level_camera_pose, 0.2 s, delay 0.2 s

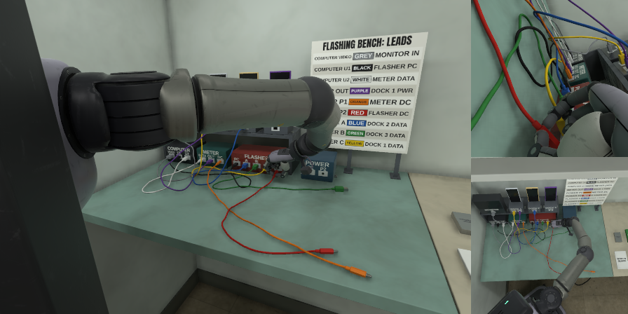R 111 346 801, -11 92 36, -90 -25 36, 1, tips 16 29 91, 16 46 91, 5 38 52, -8 37 46. Base. Camera 362, -2 33 95, 100 5 0
R528586450489592536410475536001t500500500i500500500m500500500r500500500 B500500500

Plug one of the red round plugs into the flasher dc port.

R528586452489592536410475536000t501508496i501493496
